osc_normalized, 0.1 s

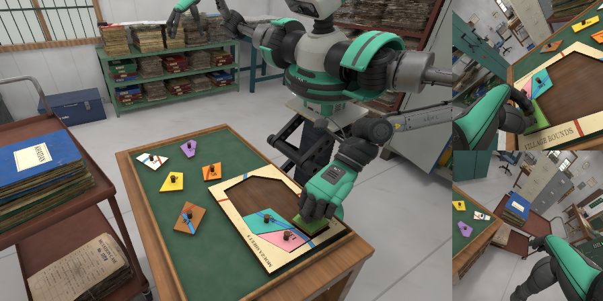R 443 -313 334, 0 0 -100, 100 0 0, 96, tips 15 -12 123, 21 106 124, 4 106 125, -13 107 122, -28 104 102. L 441 402 49, 3 -1 -100, -99 -12 -3, 5, tips 15 -37 124, 24 -54 124, 7 -59 126, -10 -41 62, -21 -40 56. Base. Camera 794 653 489, -39 -73 -56, -88 47 -1

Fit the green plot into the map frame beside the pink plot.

[0.000, 0.000, 0.000, 0.000, 0.000, 0.000, -1.00, 0.000, 0.000, 0.000, 0.000, 0.000, 0.000, 0.000, 0.000, 0.000, 0.000, 0.000, 0.000, 0.000, 0.000, 0.000, 0.001, 0.000, -0.011, 0.000, 0.000, 0.000, 1.00, 0.000, 0.000, 0.000, 0.000, 0.000, 0.000, 0.000, 0.000, 0.000, 0.000, 0.000, 0.000, 0.000, 0.000, 0.000, 0.000, 0.000, 0.000]
